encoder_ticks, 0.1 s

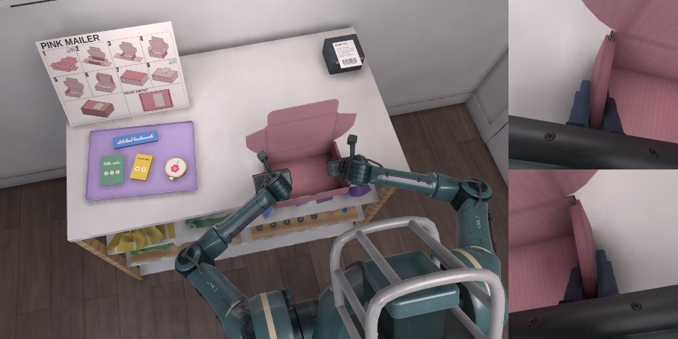R joints 60 35 -76 106 34 -80 70, 526 -122 824, 56 0 -83, 0 -100 0, 10. L joints 52 30 -65 104 29 -85 63, 530 108 824, 55 0 -83, 0 -100 0, 9. Torso joints 344. Base. Camera 24 242 2032, 40 -7 -91, -21 -98 -2
2726,2449,1183,3255,2432,1141,2839,10,2635,2386,1305,3231,2376,1082,2761,9,344,0,0,2048

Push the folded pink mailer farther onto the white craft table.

2701,2448,1162,3237,2385,1177,2853,9,2628,2388,1299,3225,2356,1099,2764,8,342,0,0,2048
